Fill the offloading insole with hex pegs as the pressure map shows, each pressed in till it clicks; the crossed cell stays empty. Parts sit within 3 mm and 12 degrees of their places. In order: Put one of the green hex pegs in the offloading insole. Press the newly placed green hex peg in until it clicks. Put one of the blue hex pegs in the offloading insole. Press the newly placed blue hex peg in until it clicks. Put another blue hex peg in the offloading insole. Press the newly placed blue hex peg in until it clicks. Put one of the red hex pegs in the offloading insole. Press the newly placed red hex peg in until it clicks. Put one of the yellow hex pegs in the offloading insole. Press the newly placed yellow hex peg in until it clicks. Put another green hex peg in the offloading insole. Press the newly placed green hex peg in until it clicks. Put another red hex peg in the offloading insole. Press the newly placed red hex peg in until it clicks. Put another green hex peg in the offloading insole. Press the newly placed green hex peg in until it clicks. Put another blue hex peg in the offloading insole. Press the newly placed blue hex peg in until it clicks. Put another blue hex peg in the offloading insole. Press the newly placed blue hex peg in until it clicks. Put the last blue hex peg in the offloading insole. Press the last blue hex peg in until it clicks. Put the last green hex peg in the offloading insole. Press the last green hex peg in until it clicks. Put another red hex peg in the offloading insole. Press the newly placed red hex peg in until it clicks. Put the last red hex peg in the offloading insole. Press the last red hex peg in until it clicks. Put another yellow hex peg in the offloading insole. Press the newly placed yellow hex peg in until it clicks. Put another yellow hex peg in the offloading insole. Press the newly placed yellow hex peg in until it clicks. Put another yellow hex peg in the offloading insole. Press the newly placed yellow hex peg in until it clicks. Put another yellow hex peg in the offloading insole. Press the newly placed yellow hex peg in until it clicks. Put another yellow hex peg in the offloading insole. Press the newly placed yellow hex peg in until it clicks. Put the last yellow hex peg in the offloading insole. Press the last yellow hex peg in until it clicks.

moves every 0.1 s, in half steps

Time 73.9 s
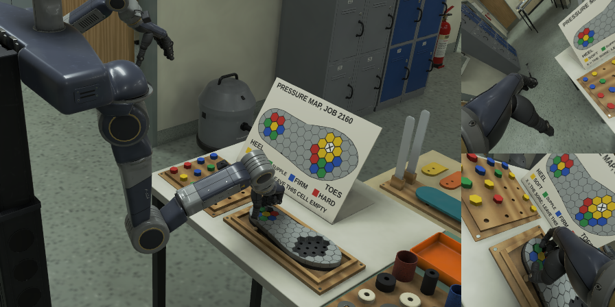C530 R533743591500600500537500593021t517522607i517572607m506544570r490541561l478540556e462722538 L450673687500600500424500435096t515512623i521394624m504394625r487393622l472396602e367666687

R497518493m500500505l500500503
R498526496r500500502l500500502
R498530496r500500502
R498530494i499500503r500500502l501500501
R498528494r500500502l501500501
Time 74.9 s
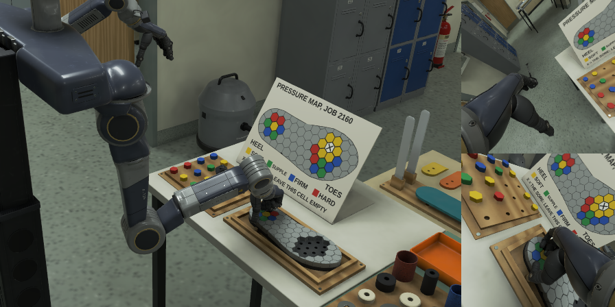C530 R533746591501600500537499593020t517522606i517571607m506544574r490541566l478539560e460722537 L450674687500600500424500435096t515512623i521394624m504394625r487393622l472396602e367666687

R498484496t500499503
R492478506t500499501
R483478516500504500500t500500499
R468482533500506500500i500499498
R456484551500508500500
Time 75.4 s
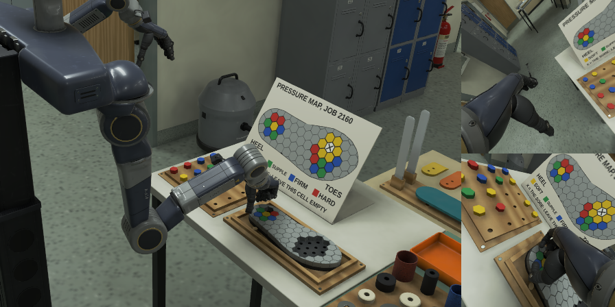C530 R528741597500600500540500592021t517522607i516572609m506544574r490541566l478539560e460722538 L450673687500600500424500435096t515512623i521394624m504394625r487393622l472396602e367666687

R450490562500512500500
R447496570502514499500i500500499
R443500572502514499500
R443502570500514500500
R447510564500512500500
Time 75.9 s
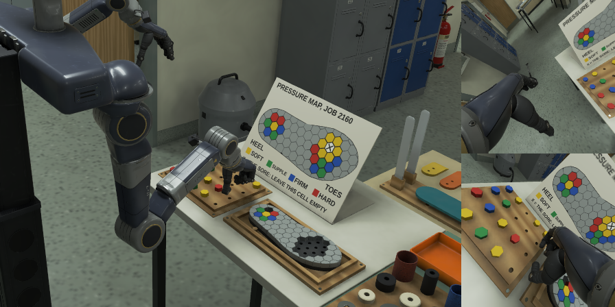C530 R513741617500600500551500586021t517522607i517572607m506544574r490541566l478539560e458723538 L450673687500600500424500435096t515512623i521394624m504394625r487393622l472396602e367666687

R452518557502510499500
R463520546502510499500
R473518533500508500500
R483516520
R489514511
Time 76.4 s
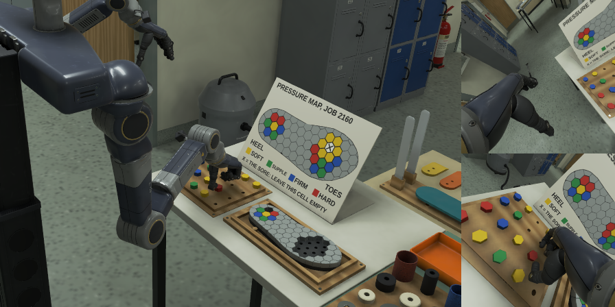C530 R505746627500600500557500582021t517522607i517572607m506544574r490541566l478539560e459722540 L450673687500600500424500435096t515512623i521394624m504394625r487393622l472396602e367666687

hold
hold
hold
R498510496t501505499i501495500
R498518496500498500500
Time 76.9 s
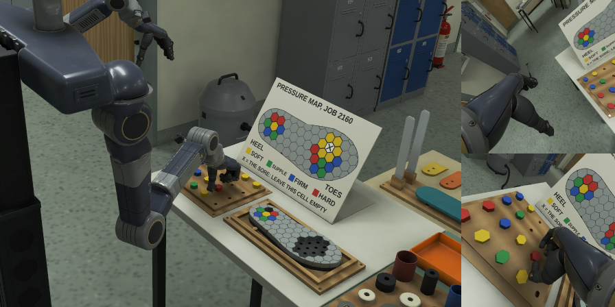C530 R504748627500600499557501582017t517524606i517569607m506544574r490541566l478539560e458722540 L450673687500600500424500435096t515512623i521394624m504394625r487393622l472396602e367666687

R499512498t501504500i501495500
Rt500502500i500495500
Ri500495500
Rt500502500i500495500
Rt500503500i500495500
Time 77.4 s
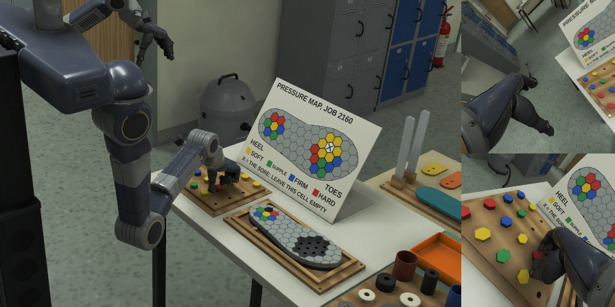C530 R504749628500600500556500583010t517528606i518562608m507544574r490541566l478539560e458722539 L450673687500600500424500435096t515512623i521394624m504394625r487393622l472396602e367666687

Rt500504500i500495500
Rt500502499i500498499
Rt500506497i501494496m500500498r500500498l501500498
Rt501510495i502490494m500500497r500500497
Rt501510495i502489493m500500497l501501497
Rt501512495i503487493m500500497r500500497
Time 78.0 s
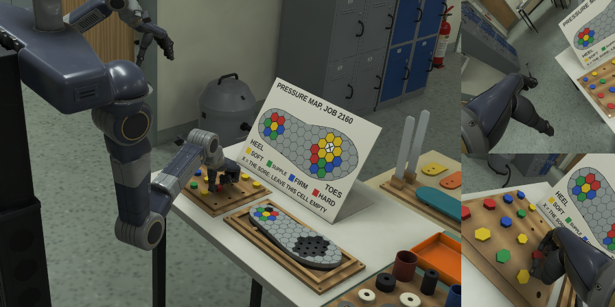C530 R504749628500600500556500583008t518530607i518562608m507544571r490541563l479539558e458722539 L450673687500600500424500435096t515512623i521394624m504394625r487393622l472396602e367666687

Rm500500497r500500497l501500497
R498498496m500500497r500500497l500500498
R498490496m500500497r500500497l500500498
R501480497i501487493m500500497r500500497l500500498
R502470499
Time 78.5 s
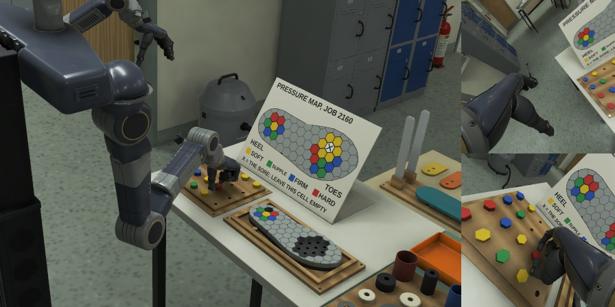C530 R504747627500600500556500583008t518530607i520562608m507544566r490540559l479540554e458722540 L450673687500600500424500435096t515512623i521394624m504394625r487393622l472396602e367666687

R501466497m500500497r499501498l500501498
R509470490500498500500
R520478481500494500500
R536482467500492500500m500501499r500501499l500501499
R550482455500492500500
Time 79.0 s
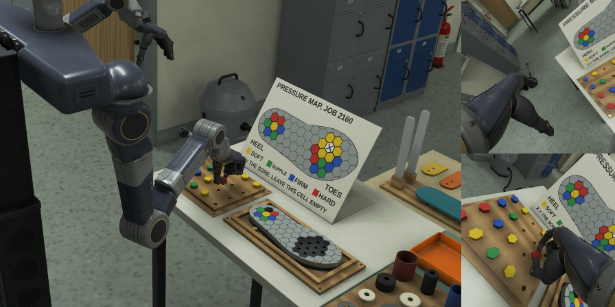C530 R509740624500600500553500585008t518530607i520562608m507544563r490541557l478541552e460722541 L450673687500600500424500435096t515512623i521394624m504394625r487393622l472396602e367666687

R560488447501490502500
R568496441501488502500
R571500437500486500500
R571500437500486500500e529494497
R566504444500488500500e533492495
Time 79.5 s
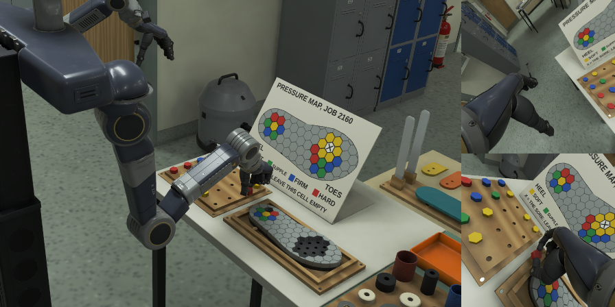C530 R528738608499600500542500591008t518530607i520562609m507545563r490542556l478542551e465721540 L450673687500600500424500435096t515512623i521394624m504394625r487393622l472396602e367666687

R557506450499490498500
R546506459499492498500
R534506468500494500500
R522504480500496500500
R511504489
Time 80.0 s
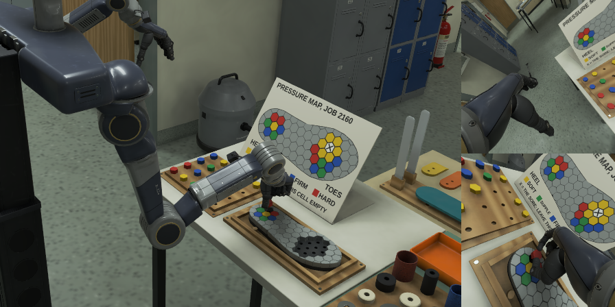C530 R539740598500600500535500593008t518530607i520562609m507545563r490542556l478542551e471720540 L450673687500600500424500435096t515512623i521394624m504394625r487393622l472396602e367666687

R504502494
hold
hold
hold
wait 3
Rt502511494r500501499
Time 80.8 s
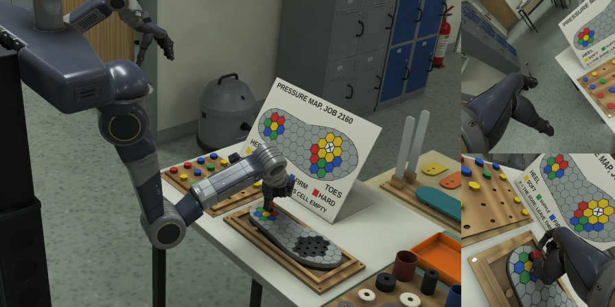C530 R540741598500600500536500593008t518530607i520562609m507545563r490542556l478542551e471720540 L450673687500600500424500435096t515512623i521394624m504394625r487393622l472396602e367666687

hold
hold
R499506498501504502500
R501514497501506502500
R501518497500504500500
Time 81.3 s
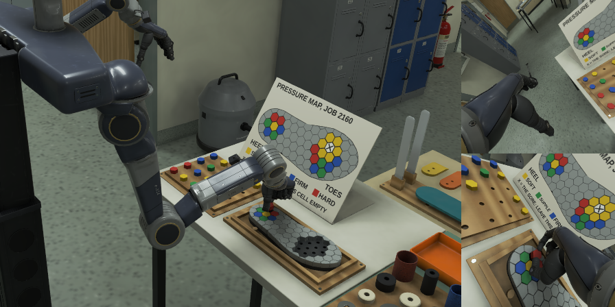C530 R540743597499600500538501593008t519530607i520562608m507545563r490543556l478542551e471720540 L450673687500600500424500435096t515512623i521394624m504394625r487393622l472396602e367666687

R499516498
R497514499
R499512498
R499508498
hold
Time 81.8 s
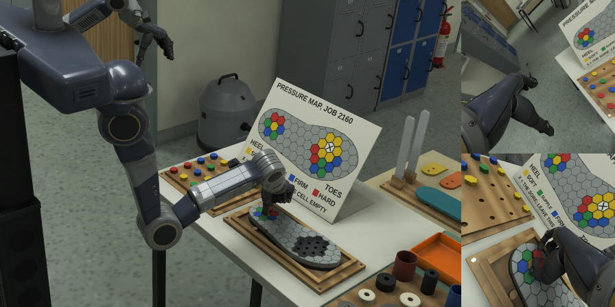C530 R540745597500600500538500592008t519530607i520562608m507545563r490543556l478542551e469720539 L450673687500600500424500435096t515512623i521394624m504394625r487393622l472396602e367666687

hold
R500502500t500509496i500490495
Rt500503499i500496499
R500500500t500499500i500501500
R499498498t500498500i501502500
R498490496t500496501i501504500
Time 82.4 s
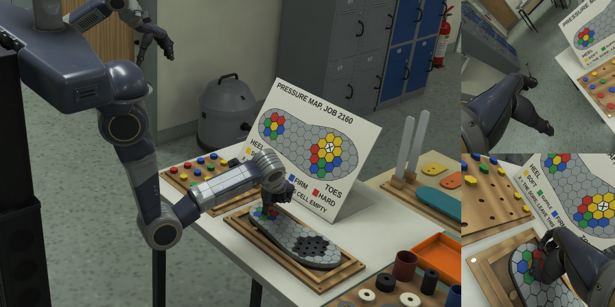C530 R540745597499600500538501592010t519529607i519563608m507545563r490543556l478542551e469720539 L450673687500600500424500435096t515512623i521394624m504394625r487393622l472396602e367666687

R499484492t500495502i500505500
R493486479t498493499i498508499m500499505r500500503l500499501
R488492471t498496498m500499506r500499503l501498505
R489502474m500500506r500498507l500499504
R496512484t499500500i499501500m500500506r500499503l500499503
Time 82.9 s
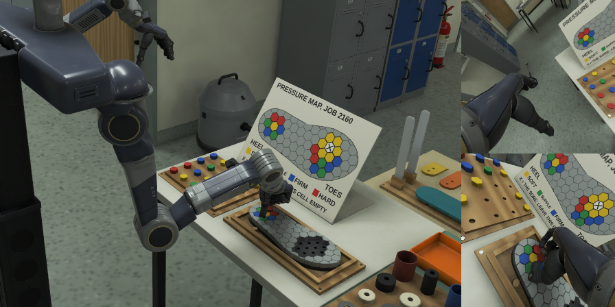C530 R538743593500600500538500592021t517522606i518572608m507544569r490541560l478540555e467721538 L450673687500600500424500435096t515512623i521394624m504394625r487393622l472396602e367666687

R498520494m500499505r500500502l500500502
R497526497500500500500r500500502
R498530496l501500502
R498530494i499501503m500500501r500500502
R498528494r500500502l500500502
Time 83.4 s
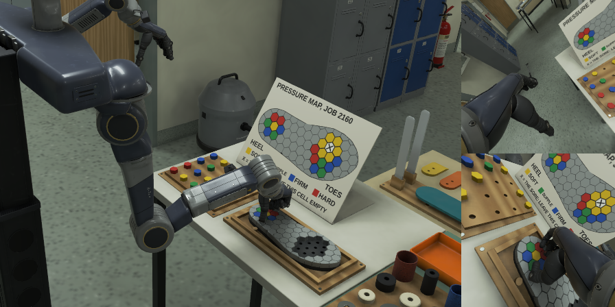C530 R538746592501600501539499592019t517523605i517571606m507543574r490541564l479540558e465721538 L449673687500600500424500435096t515512623i521394624m504394625r487393622l472396602e367666687

hold
Ri499501503r500500502
Rt500498502r500499501
R498522494t500498503i499501504l501499501
R498502494
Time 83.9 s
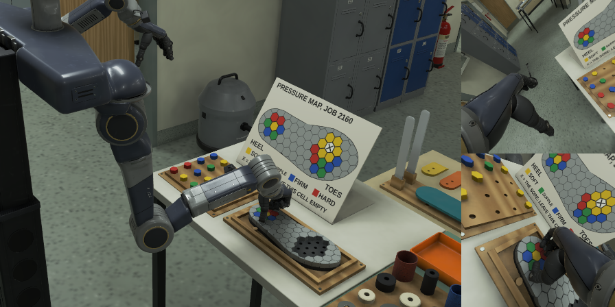C530 R538746592501600501538499592020t516522605i517571606m507543574r490540566l478539559e465721538 L450674687500600500424500435096t515512623i521394624m504394625r487393622l472396602e367666687

R496484495i499502504
R488478503
R474478515500502500500t500500499i499500500
R453482528t500501499i500499498
R439484541500502500500
